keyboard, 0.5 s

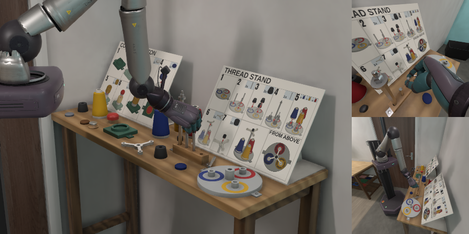R 57 563 1552, 25 81 53, 91 0 -42, 0, tips 15 34 124, 16 55 126, 7 44 65, -10 41 58, -21 39 53. Base. Camera 674, 0 32 95, 100 0 0

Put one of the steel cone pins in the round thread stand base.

> d49 r39 s47 e7 x1
